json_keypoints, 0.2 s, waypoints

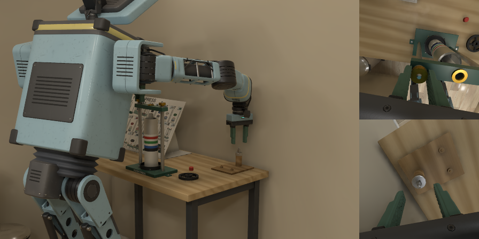R 619 -339 123, 0 0 -100, -87 49 0, 51. L 385 30 309, 0 0 -100, -32 -95 0, 27. Base. Camera -1302 -1255 570, 83 53 -16, 54 -84 0
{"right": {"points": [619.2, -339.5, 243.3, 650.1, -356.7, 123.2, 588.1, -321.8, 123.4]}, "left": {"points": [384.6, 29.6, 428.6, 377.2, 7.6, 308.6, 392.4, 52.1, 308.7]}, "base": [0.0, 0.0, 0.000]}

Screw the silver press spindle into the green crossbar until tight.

{"right": {"points": [619.4, -339.8, 243.2, 650.3, -357.0, 123.2, 588.3, -322.1, 123.3]}, "left": {"points": [384.5, 29.8, 428.7, 371.2, 17.2, 308.6, 398.4, 42.6, 308.7]}}
